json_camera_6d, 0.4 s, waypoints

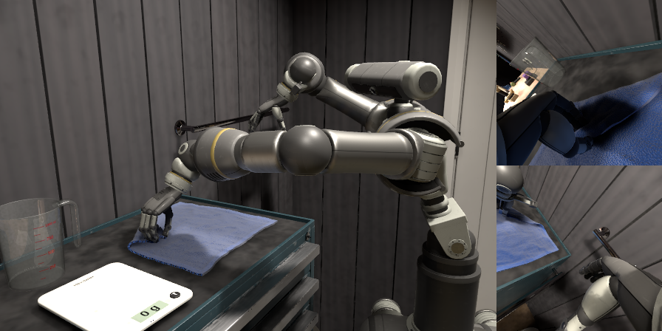R 58 -91 1195, 2 97 23, -97 -4 24, 81, tips 13 -10 103, 18 89 104, 3 90 105, -11 90 102, -24 88 86. L -210 160 960, 2 97 23, 84 -15 53, 19, tips 13 -22 104, 18 -53 105, 4 -54 105, -10 -53 102, -23 -55 92. Camera 1353, -2 -97 -23
{"right": {"position": [0.058, -0.091, 1.195], "rotation": [-0.243, 0.232, -0.942, -0.970, -0.035, 0.241], "gripper": 0.081, "thumb": [0.013, -0.010, 0.103], "index": [0.018, 0.089, 0.104], "middle": [0.003, 0.090, 0.105], "ring": [-0.011, 0.090, 0.102], "little": [-0.024, 0.088, 0.086]}, "left": {"position": [-0.210, 0.160, 0.960], "rotation": [-0.547, -0.182, 0.817, 0.837, -0.145, 0.528], "gripper": 0.019, "thumb": [0.013, -0.022, 0.104], "index": [0.018, -0.053, 0.105], "middle": [0.004, -0.054, 0.105], "ring": [-0.010, -0.053, 0.102], "little": [-0.023, -0.055, 0.092]}}

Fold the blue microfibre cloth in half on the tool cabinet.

{"right": {"position": [0.058, -0.091, 1.195], "rotation": [-0.243, 0.232, -0.942, -0.970, -0.035, 0.241], "gripper": 0.081, "thumb": [0.013, -0.010, 0.103], "index": [0.018, 0.089, 0.104], "middle": [0.003, 0.090, 0.105], "ring": [-0.011, 0.090, 0.102], "little": [-0.024, 0.088, 0.086]}, "left": {"position": [-0.215, 0.161, 0.958], "rotation": [-0.547, -0.182, 0.817, 0.837, -0.146, 0.528], "gripper": 0.004, "thumb": [0.013, -0.030, 0.105], "index": [0.018, -0.044, 0.105], "middle": [0.004, -0.046, 0.105], "ring": [-0.010, -0.045, 0.102], "little": [-0.023, -0.047, 0.092]}}
